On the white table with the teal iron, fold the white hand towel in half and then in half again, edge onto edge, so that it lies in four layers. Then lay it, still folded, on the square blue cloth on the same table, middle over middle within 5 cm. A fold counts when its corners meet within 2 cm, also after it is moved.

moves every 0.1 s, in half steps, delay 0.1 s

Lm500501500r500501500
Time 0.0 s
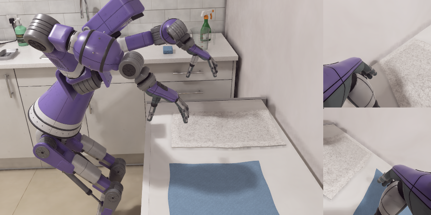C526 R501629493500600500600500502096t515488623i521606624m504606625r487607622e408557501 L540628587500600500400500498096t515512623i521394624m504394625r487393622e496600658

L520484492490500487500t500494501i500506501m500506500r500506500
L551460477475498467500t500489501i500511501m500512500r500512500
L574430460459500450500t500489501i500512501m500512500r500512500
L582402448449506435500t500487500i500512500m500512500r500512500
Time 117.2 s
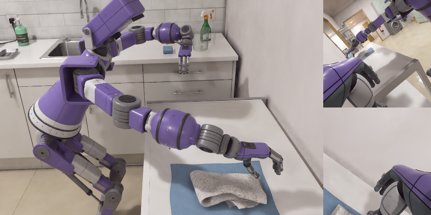C526 R576656455544590497590456501045t515517624i521577625m504577625r488578621e468618486 L522648655497597474512526596045t515483624i521423625m504423625r488423621e462613713

R498492501
hold
hold
R480494500501498502500t500497500i500503500m500503500r500503500
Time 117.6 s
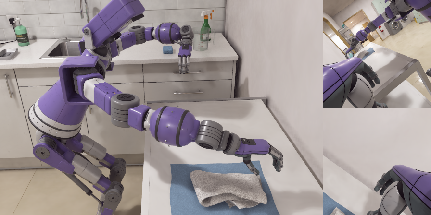C526 R576655455544590497590456501045t515517624i521577625m504577625r488578621e467618486 L522648655497597474512526596045t515483624i521423625m504423625r488423621e462613713

R458490498500498506500t500495500i500505500m500505500r500505500
R429484495502500510500
R410484498502500514500e410472455 Le501500502
R397488498502500516500e401482459
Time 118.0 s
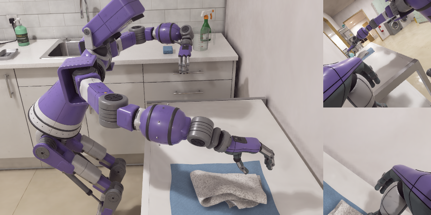C526 R563652454538592497592462502054t515513624i521581625m504582625r488582621e453613478 L522648655496597474512526596045t515483624i521423625m504423625r488423621e462613713

R395494498502498516500e404500467
R393502497502498516500
R394506496502498516500
R402508498502500516500
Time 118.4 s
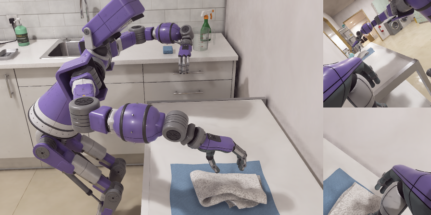C526 R541652454528596499596472502054t515512624i521582625m504582625r488582621e434615473 L522648655496597474512526596045t515483624i521423625m504423625r488423621e462613713

R408508497502500516500
R429508497503498512500e450522499
R452506499501498508500e468520502
R476504499
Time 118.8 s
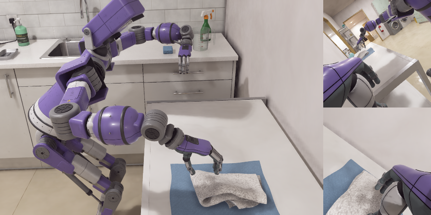C526 R526654454520598500598480502054t515512624i521582625m504582625r488582621e422620472 L522648655496597474512526596045t515483624i521423625m504423625r488423621e462613713

hold
R499502498501500502500
hold
R500502500t500501500i500499500m500499500r500499500
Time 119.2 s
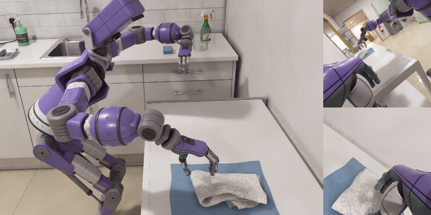C526 R525654453519598500598481502054t515512624i521582625m504582625r488582621e422620472 L522648655497597474512526596045t515483624i521423625m504423625r488423621e462613713

R498518501501496497500
R496536500505492496500
R494548496507490495500
R494548496504490494500
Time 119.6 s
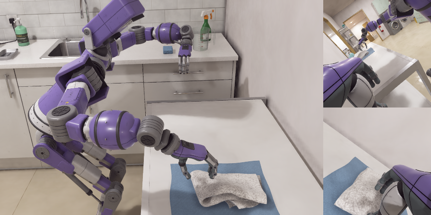C526 R524660453521598504597479506053t515513624i521581625m504581625r488582621e421621472 L522648655497597474512526596045t515483624i521423625m504423625r488423621e462613713

R497542497503494497500
R497534499
R500528500
R500524500t500503500i500497500m500497500r500497500
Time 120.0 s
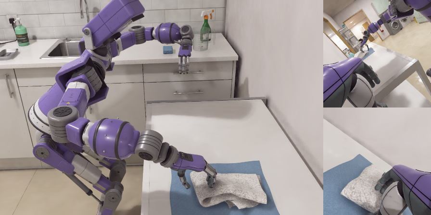C526 R524668453523597506597477508053t515513624i521581625m504581625r488582621e421621472 L522648655497597474512526596045t515483624i521423625m504423625r488423621e462613713

R503516501t500505500i500495500m500495500r500495500
R503506501
R505500502t500504500i500495500m500495500r500495500
R504500500t500503500i500496500m500495500r500495500
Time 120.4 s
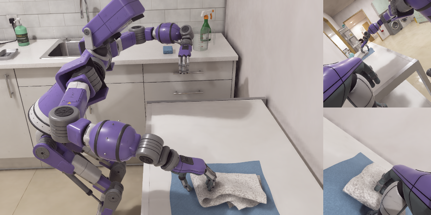C526 R524669453523597506597477508044t515518624i521576625m504577625r488577621e422621472 L522648655497597474512526596045t515483624i521423625m504423625r488423621e462613713

R506500500t500503500i500496500m500495500r500495500
R507500501t500503500i500496500m501495500r500495500
R507500501t500503500i500496500m500495500r500495500
R506498500t500503500i500496500m500495500r500496500
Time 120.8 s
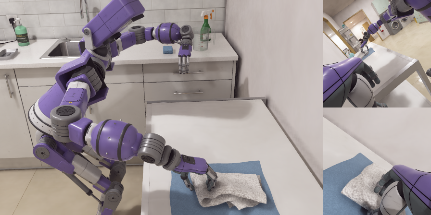C526 R526669454523597505597477508035t515521624i521571625m504572625r488570621e423621472 L522648655497597474512526596045t515483624i521423625m504423625r488423621e462613713

R506498500t500503500i500496500m500495500r500496500
R507498501t500504500i500496500m500495500r500496500
R507500501i500496500m500495500r500496500
R506500500t500504500i500496500m500495500r500496500
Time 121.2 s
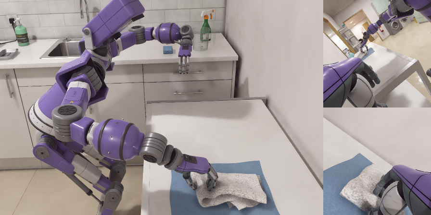C526 R527669454523597506597477508026t515525624i521566625m504566625r488565621e424620472 L522648655497597474512526596045t515483624i521423625m504423625r488423621e462613713

R506500500t500504500i500496500m500495500r500496500
R507500501t500504500i500496500m500495500r500496500
Rt500504500i500497500m500494500r500496500
R504500500t500504500i500497500m500494499r500496500
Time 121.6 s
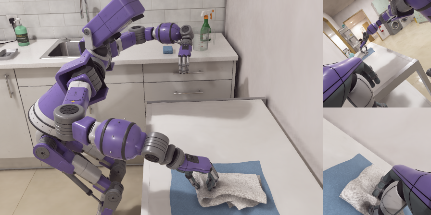C526 R528668454523597505597477508018t515528624i521561625m504561626r488560621e426620472 L522648655497597474512526596045t515483624i521423625m504423625r488423621e462613713

Rt500505500i500497500m500494499r500496500
Rt500505500i500497500m500494499r500496500
Rt499506500i500496501m500494500r500496500
R500500500t499507500m501494500r500496500
